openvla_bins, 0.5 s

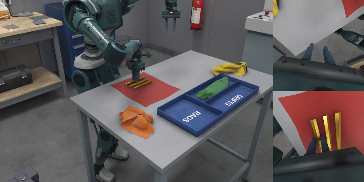R -4 -66 1433, 1 86 50, 65 38 -66, 16. L 211 -385 1553, 3 87 49, -100 -2 9, 34. Base. Camera 665, -2 -87 -49

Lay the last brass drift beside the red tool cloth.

128 129 128 130 128 128 73 128 128 128 128 128 128 79 128 128 128
